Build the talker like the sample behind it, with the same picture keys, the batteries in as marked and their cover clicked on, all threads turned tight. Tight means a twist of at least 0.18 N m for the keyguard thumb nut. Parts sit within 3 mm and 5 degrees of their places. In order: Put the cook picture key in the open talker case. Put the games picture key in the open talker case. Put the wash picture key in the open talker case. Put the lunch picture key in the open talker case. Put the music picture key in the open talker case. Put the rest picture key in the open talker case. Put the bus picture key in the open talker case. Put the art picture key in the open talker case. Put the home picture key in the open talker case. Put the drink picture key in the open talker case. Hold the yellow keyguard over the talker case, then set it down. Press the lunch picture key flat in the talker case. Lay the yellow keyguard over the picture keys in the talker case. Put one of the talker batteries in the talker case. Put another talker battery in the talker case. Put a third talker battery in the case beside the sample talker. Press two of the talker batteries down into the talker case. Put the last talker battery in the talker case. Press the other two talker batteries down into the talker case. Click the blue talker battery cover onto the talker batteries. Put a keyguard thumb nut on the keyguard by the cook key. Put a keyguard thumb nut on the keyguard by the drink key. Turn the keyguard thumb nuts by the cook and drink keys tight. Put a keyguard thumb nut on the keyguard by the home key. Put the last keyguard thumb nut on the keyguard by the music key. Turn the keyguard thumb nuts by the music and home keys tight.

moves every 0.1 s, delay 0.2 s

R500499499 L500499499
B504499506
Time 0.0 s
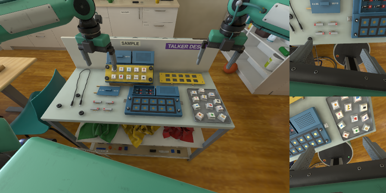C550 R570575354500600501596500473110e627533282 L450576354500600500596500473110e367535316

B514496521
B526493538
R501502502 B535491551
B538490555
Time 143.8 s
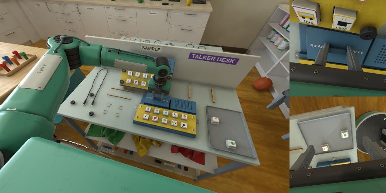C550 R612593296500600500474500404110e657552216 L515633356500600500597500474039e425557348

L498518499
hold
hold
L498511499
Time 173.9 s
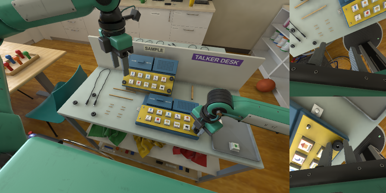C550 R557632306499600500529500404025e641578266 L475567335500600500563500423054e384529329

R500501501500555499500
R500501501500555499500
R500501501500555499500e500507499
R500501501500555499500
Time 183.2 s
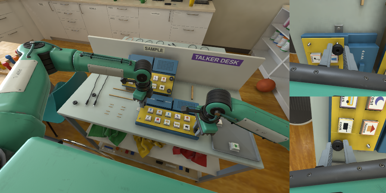C550 R557632306500600500503500600025e637595262 L494629342500600500545500590024e403560342

L500506499
hold
hold
hold
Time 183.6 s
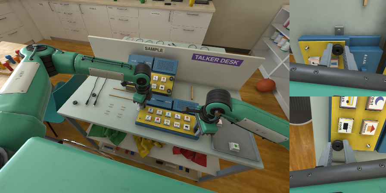C550 R557632306500600500503500600025e637595263 L494632342500600500545500589024e403562342

L498500500
L498502500500503500500
L499502500500522500500e502496501
L499502500500542500500
L499502500500552500500
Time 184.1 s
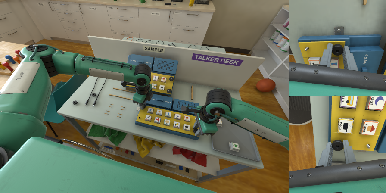C550 R557632306500600500503500600025e637595263 L494632342500600500555500583024e403561343

L499502500500554500500e501497500
L498502500500555500500
L498502500500555500500
L498502500500554500500e502497501
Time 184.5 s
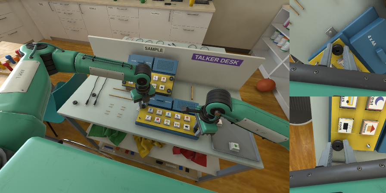C550 R557634306500600500502500600025e637596262 L494634342500600500598500521024e403561343

L498502499500554500500
L498502499500555500500
L498502499500555500500e501497500
L498502499500554500500
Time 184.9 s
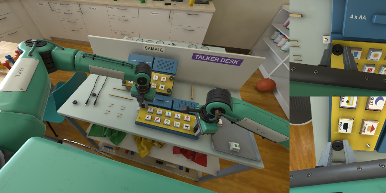C550 R557632306500600500503500600025e637595263 L494632342500600500584500445024e404558343

L497502499500554500500
L497502499500554500500e501497500
L497502500500555500500
L497502500500555501500
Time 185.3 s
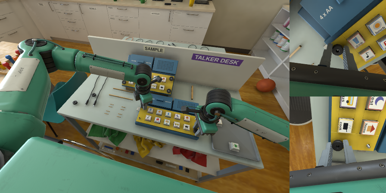C550 R557632306500600500503500600025e637595263 L495633342501600500520500402024e404556343

L497502500501554500500
L497502500501554500500e500498500
L497502500501555501500
L497502500501555501500e502496501
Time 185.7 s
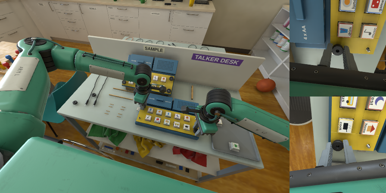C550 R557632306500600500503500600025e637595263 L495633342501600500444500417024e404556343

Re501500500 L497502501501554500500
L497501501500554500500e501496500
L497501501500555500500
L497501501501555500500
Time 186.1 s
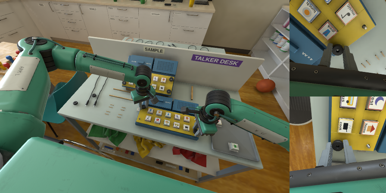C550 R557632306500600500503500600025e637595263 L495632341500600499402500481024e405554343

L497501501501554500500e500498500
L497501501501554500500
L497501501501554500500
L497501501500554500500e501498500
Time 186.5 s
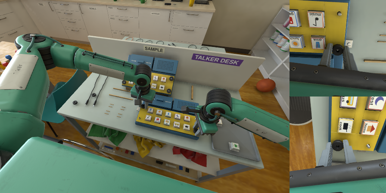C550 R557633306500600500503500600025e637595263 L494633341500600500418500557024e405553343

L498501501500551500500
L498501501500533500500
L498501501500513500500
hold
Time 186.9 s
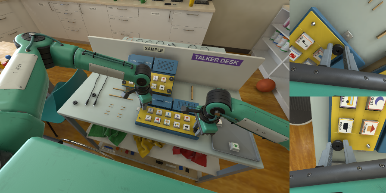C550 R557633306500600500503500600025e637595263 L494633342500600500470500595024e405553343

hold
R500500501500500500510 L498501501500500500510
R500500501500500500508 L498501501500500500508
R500500500
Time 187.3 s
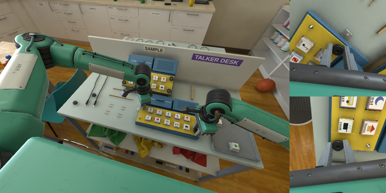C550 R557633306500600500503500600034e637595263 L494633342500600500472500596035e405553343

hold
hold
hold
R500499499500496500500 L501500499501496500500
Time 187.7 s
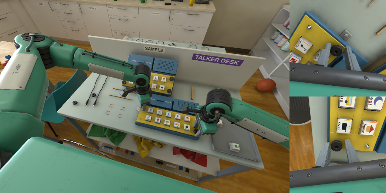C550 R557633306500600500503500600033e637595262 L494633342500600499472501596032e405553343

R500499499500478500500 L501500499500478500500
R500499499501458500500 L500499499500458500500e501500500
R499499500501447501500e503490502 L499499499500447500500
R500499499500445501500 L500499499500445500500
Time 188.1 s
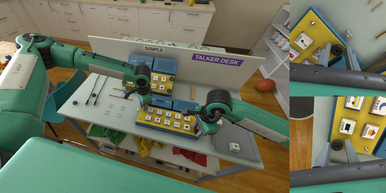C550 R557632306500600500472500596033e638593262 L494632342500600500444500583032e405552343

R500499500500445500500 L500499499500445500500
R500501499500445500500 L499501499500445500500
R500499500501445500500 L499499500500445500500
R500499499501446501500e503488502 L500499499500445500500e501503500
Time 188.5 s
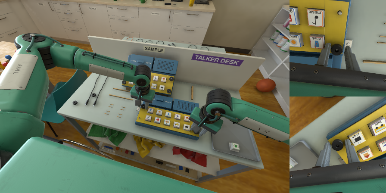C550 R557633306500600500411500546033e639589263 L494633342500600500401500517032e404554343

R499499498500446501500 L500499499500445500500
R500499499500445500500 L500499499500446500500
R500499499500445500500 L499499499500445500500e500503500
R500499499500445500500 L499499499499445500500
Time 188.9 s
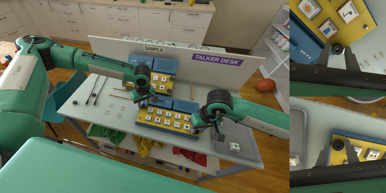C550 R557632306500600500405500468033e640584264 L494633342500600500419500441032e404555343

R499499499500445501500e501490502 L500499499499445500500e502502501
R499499499500445501500 L500500500500445501500
R500500499500446501500 L500500499500445501500
R500500499500446500500 L500500498500445500500e500505501
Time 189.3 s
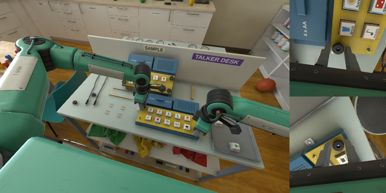C550 R557633306500600500458500409033e640581265 L494633342500600500487500401032e404556343

R499499500501445500500 L499499499500446500500
R499499499500445501500 L499499499500446500500e499503500
R500499499500445501500 L499500499500445500500
R500499500500445501500 L500499499500445500500e500502500
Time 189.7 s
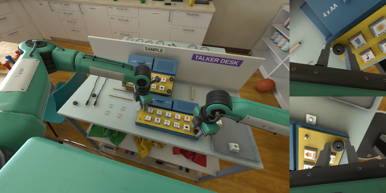C550 R557633306500600500536500407033e641578266 L494634342500600500562500422032e404558343

R500499499500445500500 L500499499500445500500
R500499499500445500500e501489503 L500499499500445500500
R499500499500445500500 L500499499500445500500
R499499500500445501500 L500499500500445500500e500504500
